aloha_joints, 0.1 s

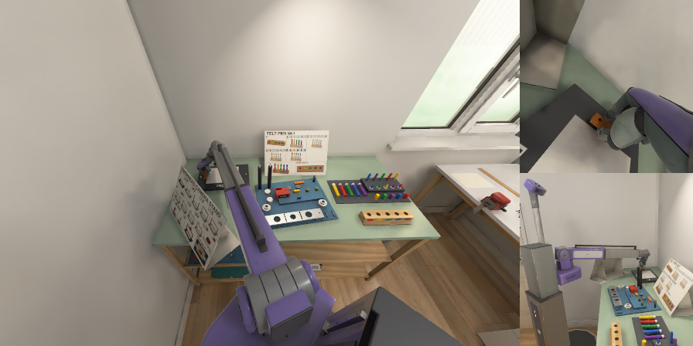R joints 27 82 329 37 -76 -84, 823 -273 867, -1 0 -100, 66 76 0, 0, tips 15 39 122, 15 65 123, 7 32 71, -8 28 64, -17 31 57. Torso joints 683. Base. Head -49 44. Camera 11 108 1667, 48 -54 -69, -75 -66 0
[0.477, 1.429, 0.329, 0.647, -1.319, -1.462, 0.00, 0.015, 0.039, 0.122, 0.015, 0.065, 0.123, 0.007, 0.032, 0.071, -0.008, 0.028, 0.064, -0.017, 0.031, 0.057, 0.683, 0.000, 0.000, 0.000, -0.847, 0.759]

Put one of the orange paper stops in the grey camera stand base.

[0.476, 1.423, 0.330, 0.648, -1.313, -1.466, 0.00, 0.017, 0.057, 0.115, 0.017, 0.050, 0.119, 0.007, 0.032, 0.071, -0.008, 0.028, 0.064, -0.016, 0.031, 0.058, 0.683, 0.000, 0.000, 0.000, -0.847, 0.759]
